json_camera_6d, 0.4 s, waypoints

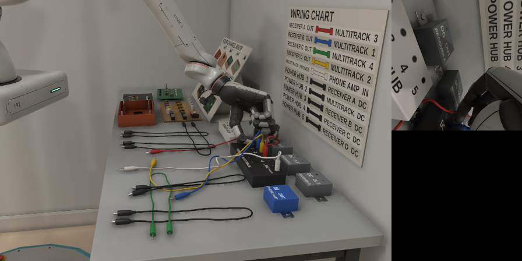R 176 42 1008, 12 90 -41, 99 -7 14, 0, tips 24 51 154, 26 83 156, 9 61 102, -14 58 90, -30 56 81. Base. Camera 422, 0 -94 -34
{"arm": {"position": [0.176, 0.042, 1.008], "rotation": [-0.094, 0.421, 0.902, 0.988, -0.072, 0.136], "gripper": 0.000, "thumb": [0.024, 0.051, 0.154], "index": [0.026, 0.083, 0.156], "middle": [0.009, 0.061, 0.102], "ring": [-0.014, 0.058, 0.090], "little": [-0.030, 0.056, 0.081]}, "base": [0.000, 0.000, 0.000]}

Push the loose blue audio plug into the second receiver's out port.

{"arm": {"position": [0.162, -0.048, 0.991], "rotation": [-0.094, 0.423, 0.901, 0.988, -0.073, 0.137], "gripper": 0.004, "thumb": [0.025, 0.048, 0.154], "index": [0.025, 0.085, 0.156], "middle": [0.008, 0.061, 0.105], "ring": [-0.014, 0.058, 0.093], "little": [-0.030, 0.055, 0.085]}, "base": [0.000, 0.000, 0.000]}
